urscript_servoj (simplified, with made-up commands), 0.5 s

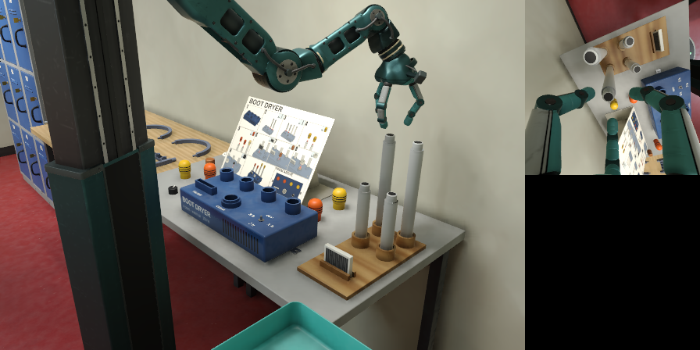R joints -54 40 76 -24 -84 -147, 436 421 345, 0 -2 -100, -96 -29 1, 59, tips 0 -39 152, 33 19 153, -33 19 153. Torso joints 835. Base. Camera 653 -725 676, -41 82 -39, 89 45 -1
servoj([-0.9496, 0.6989, 1.3339, -0.4107, -1.4661, -2.5702])
rq_move(153)
set_thumb([0.000, -0.039, 0.152])
set_index([0.033, 0.019, 0.153])
set_middle([-0.033, 0.019, 0.153])
set_torso([0.835])
set_base([0.000, 0.000, 0.0000])

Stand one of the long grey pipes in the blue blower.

servoj([-0.9619, 0.7167, 1.2994, -0.3973, -1.4328, -2.5767])
rq_move(152)
set_thumb([0.000, -0.038, 0.152])
set_base([0.000, 0.000, -0.0001])
